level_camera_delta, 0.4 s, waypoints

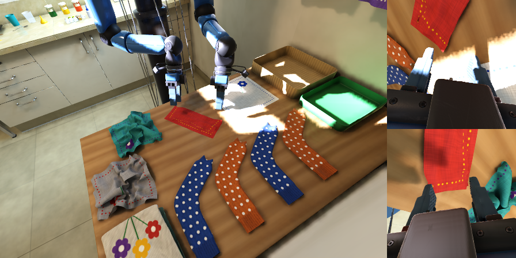R -125 540 612, -7 89 -46, -18 -46 -87, 54. L 66 540 572, -12 88 -46, 18 47 86, 54. Base. Camera 601, -7 77 63, 100 8 0

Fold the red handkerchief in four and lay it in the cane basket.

R501496443520454497500 L473497513521457503500
